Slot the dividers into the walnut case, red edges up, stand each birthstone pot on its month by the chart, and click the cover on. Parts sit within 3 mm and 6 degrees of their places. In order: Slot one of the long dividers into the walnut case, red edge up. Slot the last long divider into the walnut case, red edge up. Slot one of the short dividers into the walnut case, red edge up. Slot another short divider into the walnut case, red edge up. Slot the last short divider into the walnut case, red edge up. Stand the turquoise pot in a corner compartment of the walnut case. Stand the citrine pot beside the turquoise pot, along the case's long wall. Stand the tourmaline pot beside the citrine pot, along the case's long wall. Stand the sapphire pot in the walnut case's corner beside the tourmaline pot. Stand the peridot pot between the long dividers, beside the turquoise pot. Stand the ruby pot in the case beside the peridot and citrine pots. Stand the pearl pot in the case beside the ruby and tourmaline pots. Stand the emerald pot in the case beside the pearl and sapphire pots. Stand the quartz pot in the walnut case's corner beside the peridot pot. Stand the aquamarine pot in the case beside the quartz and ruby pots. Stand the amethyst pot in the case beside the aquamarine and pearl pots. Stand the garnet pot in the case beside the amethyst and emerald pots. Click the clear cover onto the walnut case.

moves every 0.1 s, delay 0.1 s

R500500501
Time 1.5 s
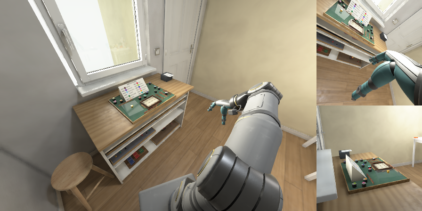C539 R572592347500600500471500596081t513490603i518589604m503590605e530550266

B503499503
B511497510
B522494519
B534491529
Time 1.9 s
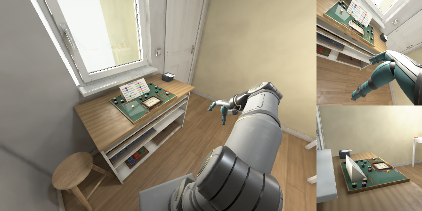C539 R570592351500600500469500595081t513490603i518589604m503590605e529550269

B544489538
B552487545
B559486551
B564485556
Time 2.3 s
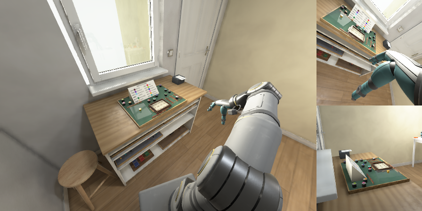C540 R572594348500600500469500595081t513490603i518589604m503590605e532552263

B567485559
B568484559
B567484558
B563485555
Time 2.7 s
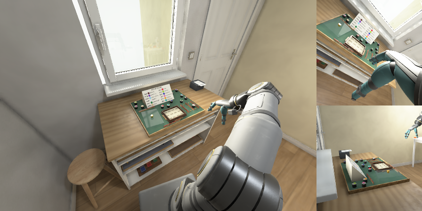C539 R568596351500600500468500595081t513490603i518589604m503590605e528553268

B558487551
B551488544
B542490537
B531492528
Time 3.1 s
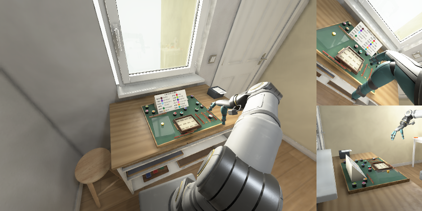C539 R573593348500600500471500596081t513490603i518589604m503590605e530550265

B520494518
B509497508
hold
hold
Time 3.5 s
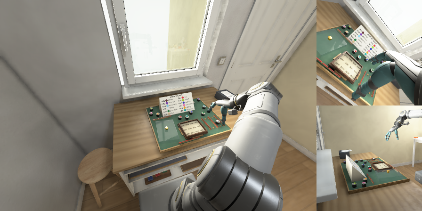C538 R572592344500600500472500596081t513490603i518589604m503590605e529550264

hold
hold
hold
R500504501e500505500
R500512501e500513500
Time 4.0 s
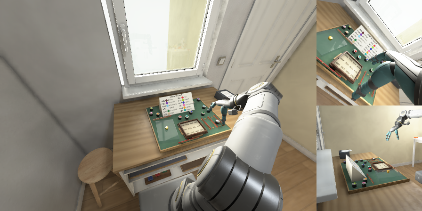C539 R574593344500600500472500596081t513490603i518589604m503590605e531550263

R500522501e500521500
R500529501e500526500
R500531501e500528500
R500528501e500529500
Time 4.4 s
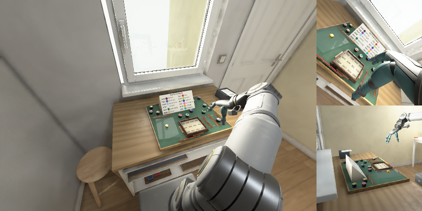C539 R573596344500600500472500596081t513490603i518589604m503590605e530551263

R500520500e500523500
hold
hold
R500501501
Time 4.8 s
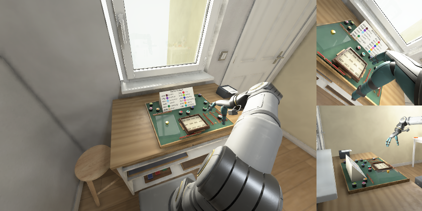C539 R571598343500600500472500596081t513490603i518589604m503590605e528555262

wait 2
R494503501499500500500t500503501i500497501m500497500
R485507501498500499500t500509501i500491501m500491500
R469518501495499499500t500512501i500489501m500488500
R453530501493499498500t500512500i500488500m500488500
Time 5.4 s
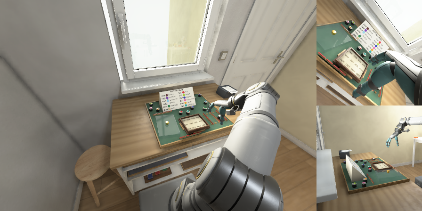C539 R568599343500600498472502596070t513498605i518580606m503581605e527555261

R439543501491499497500t500511500i500490500m500488500
R431552500490499497500t500511500i500489500m500488500
R435557500491499497500t500513500i500489500m500488500
R445559500492499497500t500512500i500489500m500488500
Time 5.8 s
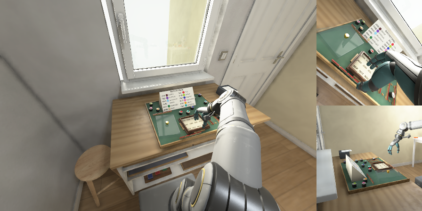C539 R548614343503599488471512595042t513512605i518567606m503567605e523556255

R463558500t500510500i500488500m500488500
R478553500t500510500i500489500m500489500
R490542500498500500500t500506500i500493500m500494500
R496530500t500504500m500497500
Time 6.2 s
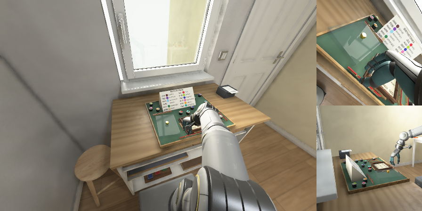C539 R539630343505599484471517594018t513523605i518554606m503553606e523556256

R499518500t500503499i500496499m500498499
Rt501515495i500489496m500494498
Rt500502500i500500499m500499500
Ri500503501m500501501
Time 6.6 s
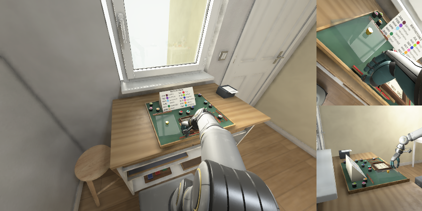C539 R539635342505598483471518594004t513531603i518546604m503550604e524556257

hold
Ri500502501
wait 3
R501500502
hold
hold
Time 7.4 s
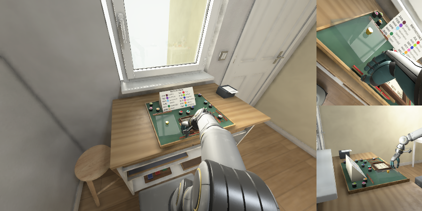C539 R539635343505598483471518594012t513527605i518552605m503552606e524556258

hold
hold
R499502500
R499505500
R499508500
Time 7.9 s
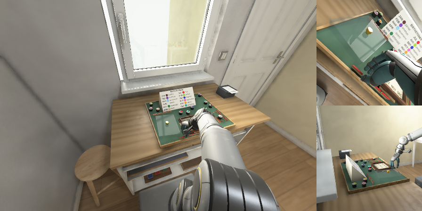C539 R539635343505598483471518594012t513527605i518552605m503552606e524556258

R500509500
R500509500
R500507500
R500505500
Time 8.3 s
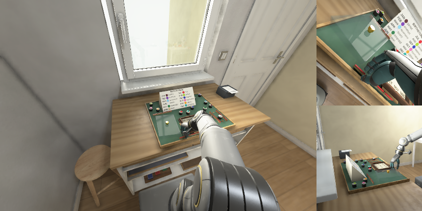C539 R539638343505598483471518594012t513527605i518552605m503552606e525555259

hold
hold
Rt500503500i500497500m500497500
R500500501t500505500i500495500m500494500
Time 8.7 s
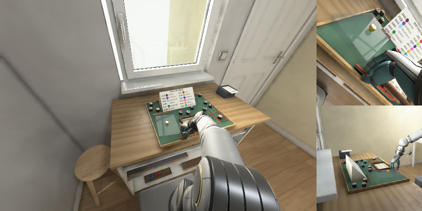C539 R539639342505598483471518594011t513528605i518551605m503551606e525555259

Rt500505500i500495500
Rt500505500i500494500m500494500
Rt500505500i500494500m500495500
Rt500503500m500497500
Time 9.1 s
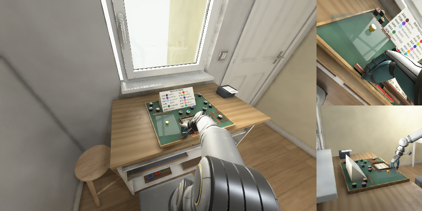C539 R539639343505598483471518594001t513532605i518546606m503545606e525555259

Rt501506498i499497498m500498498
Rt501511496i499495497m500497498
R500499501t501514494i499493496m500496497
R500493501i500494497
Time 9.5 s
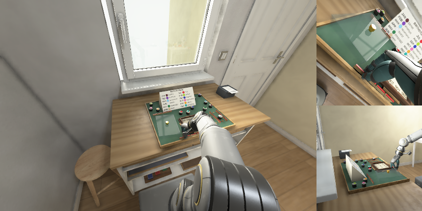C539 R539639343505598483471518594000t513532605i517543606m503544606e525555259

R501485501501500500500t502513495i500495497
R503474505502500501500i500496497m501497498
R508468511504500502500
R515472522508500504500
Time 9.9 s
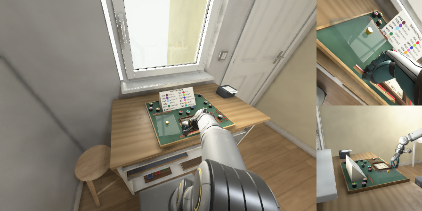C539 R539632344504599485471516594000t513533604i518544605m504545605e524556257

R522482533511500506500
R527491541514500508500
R529497543515501508500
R526503536513501506500
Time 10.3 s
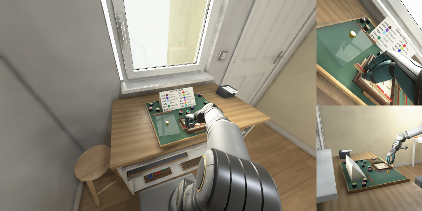C539 R545628353498600496470504595000t513534604i518545605m504545605e527555262

R519507527510501504500
R512507516
R506505508504500501500
R502502503
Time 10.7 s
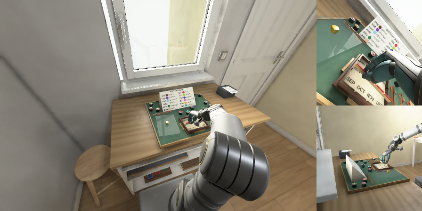C539 R551630362493600506471492595000t513534604i518545605m504545605e531555271

hold
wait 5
R499500500
hold
hold
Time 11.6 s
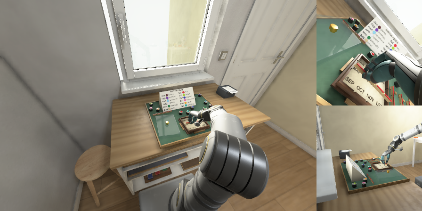C539 R551630362493599507471491595000t513534604i518545605m504545605e531555271

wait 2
R501501500500500499500
R501502500500499497500
R501503500500498495500
R501503500499498494500
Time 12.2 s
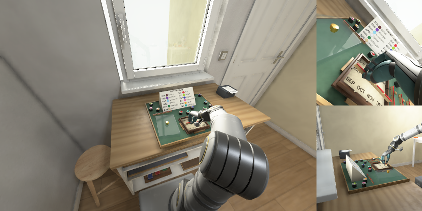C539 R551630362495600507470491595000t513534604i518545605m504545605e531555271

R501504500499498495500
R501505500
R501505501
R501504502500500499500
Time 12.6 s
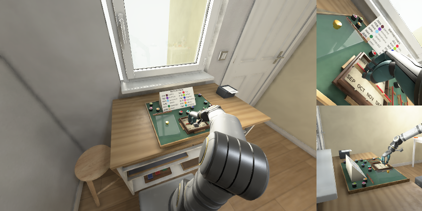C539 R551631362499600507468494595000t513534604i518545605m504545605e531555271

R501503503
R500502503
R501502503
R503502502t499510496i499492497
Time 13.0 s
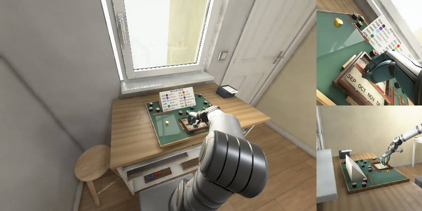C539 R551632362500600507468494594000t514534604i518545605m504545605e531555271

R504502501
hold
hold
hold
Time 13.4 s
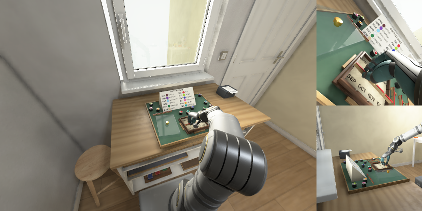C539 R551633362500600507468494594000t514534604i518545605m504545605e531555272

R503499501
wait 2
R502499501
R502498501
hold
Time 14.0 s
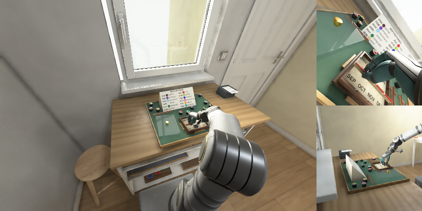C539 R551633362500600506468494594000t514534604i518545605m504545605e531555272

R503497500500499502500
R504497499500499503500
R505496499500498504500
R506497499500498504500
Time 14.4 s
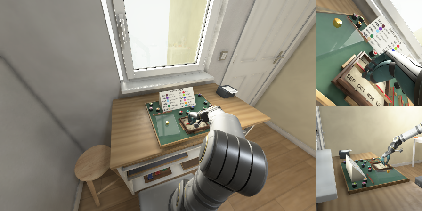C539 R551632362498600507467493594000t514534604i518545605m504545605e531555272

R505498500499498503500
R503499500
Rt498510496
hold
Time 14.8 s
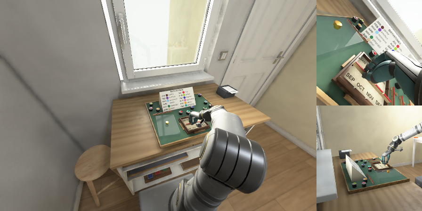C539 R552631362495600506465493594000t514534604i518545605m504545605e532555273

hold
R499499500
R497499500
R497498500
R498498500
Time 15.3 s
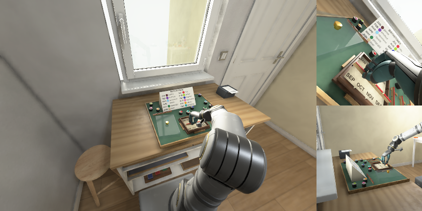C539 R552631361495600506465493594000t513534604i518545605m504545605e532555272

R499497500
hold
R501499501501500499500
R502501502502500498500
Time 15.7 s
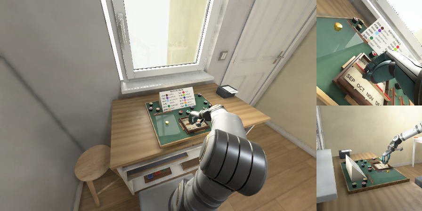C539 R551630361495600506465493594000t512534604i518545605m504545605e531555272

R503502502502500497500
R503503502502500497500
hold
hold
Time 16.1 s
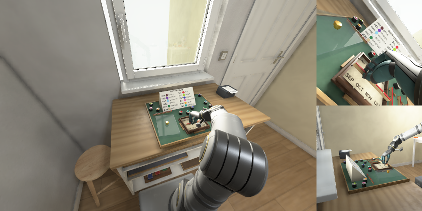C539 R552631362497600508465492593000t512534604i518545605m504545605e531555272

R501501501
hold
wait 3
R499500501501501500500
R498500502501503499500
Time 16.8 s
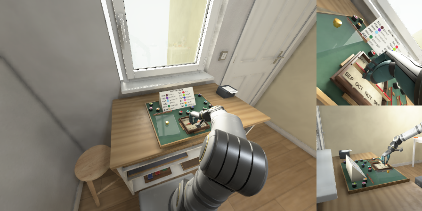C539 R553631362498600508465492593000t512534604i518545605m504545605e531555272

R497500503502504499500
R497500503502504499500
R498501503501503500500
R499503502
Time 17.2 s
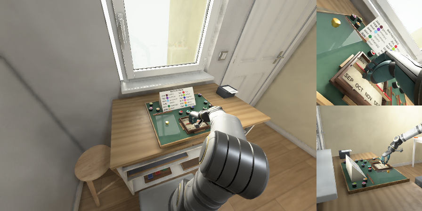C539 R552631363500599510469490594000t512534604i518545605m504545605e531555271

R500504500500501500500
R501504499
R501503498
R501502498
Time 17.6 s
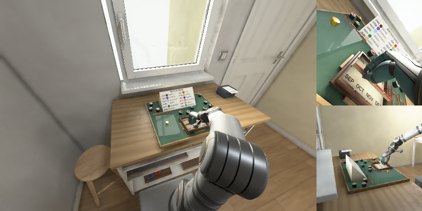C539 R552632363500599510470490595000t512534604i518545605m504545605e531555271

R502501499
R502501501t501510496
R502501502
hold
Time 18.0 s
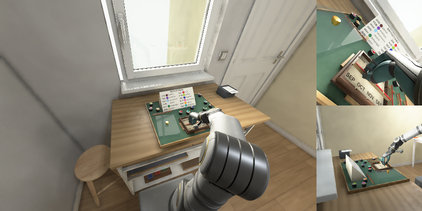C539 R552633362500599510470490595000t513534604i518545605m504545605e531555271

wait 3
R502500501
R502501501500500499500
R502503501500500498500
R501504501501500497500
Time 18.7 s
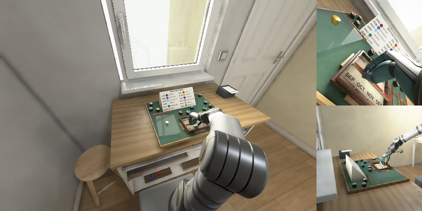C539 R552633362500599510469490595000t514534604i518545605m504545605e531555271

R501504501501500497500
R501504501501500497500
hold
hold
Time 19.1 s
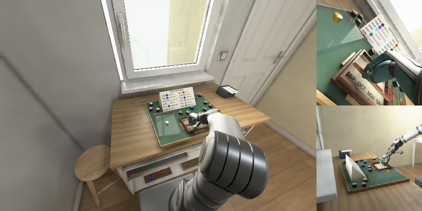C539 R552634363503599511469490595000t514534604i518545605m504545605e531555271

Rt498510496
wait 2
R501501501
R501503501
R501504501
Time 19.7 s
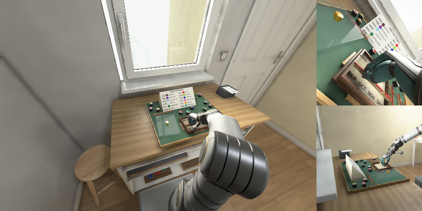C539 R552635362504599511469490595000t513534604i518545605m504545605e531555271

R501505501
R501505501
R501505501t499508497i500495498m500497499
Rt499503499i500498499m500499499
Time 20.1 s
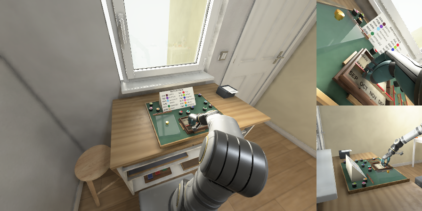C539 R552636362504599512469490595000t513534604i518545605m504545605e531555272

Rt500499500i500501500m500501500
Rt500499500i500501500m500501500
Rt500498500i500502500m500502500
Rt500498500i500502500m500503500
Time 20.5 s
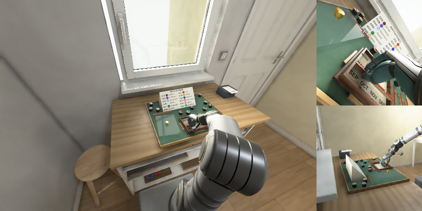C539 R552637363504599512469490595002t513532604i518546605m504547605e531555272

R500500500t500496500i500504500m500504500
Rt500497500i500504500m500504500
hold
Rt500498500
